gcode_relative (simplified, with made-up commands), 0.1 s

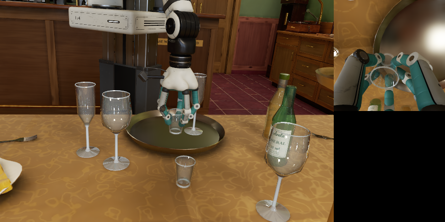R 313 497 98, 1 1 -100, -95 32 0, 29, tips 0 -28 147, 19 -6 144, 10 15 145, -14 18 145, -29 -6 147. Camera 972 845 387, -81 -47 -34, -52 85 6

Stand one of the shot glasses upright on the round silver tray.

G91 G1 X-7.6 Y-3.1 Z-13.3 A0.0 B0.1 C0.3 S14.0
M100 (thumb) 0.0 0.0 -1.1
M100 (little) -0.3 1.0 -0.9
